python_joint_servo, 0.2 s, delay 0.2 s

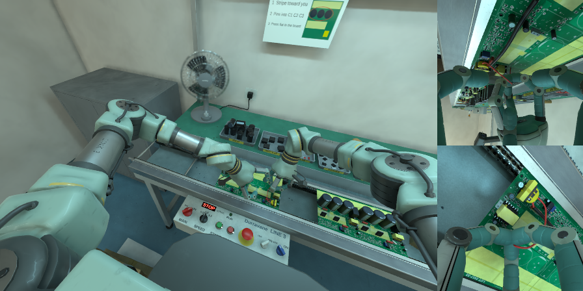R joints 85 6 -116 53 -86 88 92, 544 -11 92, -28 8 -96, -19 97 13, 0, tips 0 -3 134, 5 5 134, -5 5 134. L joints 87 36 -115 110 -133 33 142, 509 59 136, 30 -60 -74, 60 72 -34, 54, tips 0 36 137, 30 -18 137, -30 -18 137. Torso joints 370. Base. Head 22 42. Camera 105 76 684, 68 26 -68, 38 -93 3
right.servo_j([1.490, 0.096, -2.029, 0.921, -1.504, 1.530, 1.607])
right.gripper.move(0.000)
right.move_thumb(0.000, -0.003, 0.134)
right.move_index(0.005, 0.005, 0.134)
right.move_middle(-0.005, 0.005, 0.134)
left.servo_j([1.514, 0.620, -2.002, 1.926, -2.321, 0.581, 2.477])
left.gripper.move(0.054)
left.move_thumb(0.000, 0.036, 0.137)
left.move_index(0.030, -0.018, 0.137)
left.move_middle(-0.030, -0.018, 0.137)
torso.move(0.370)
base.move(0.000, 0.000, 0.000)
head.move(0.385, 0.734)

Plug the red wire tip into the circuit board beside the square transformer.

right.servo_j([1.490, 0.096, -2.030, 0.920, -1.504, 1.531, 1.606])
right.gripper.move(0.037)
right.move_thumb(0.000, 0.023, 0.107)
right.move_index(-0.025, -0.015, 0.092)
right.move_middle(0.026, -0.015, 0.092)
left.servo_j([1.514, 0.619, -2.004, 1.927, -2.320, 0.581, 2.475])
left.gripper.move(0.055)
left.move_thumb(0.000, 0.036, 0.136)
head.move(0.384, 0.734)
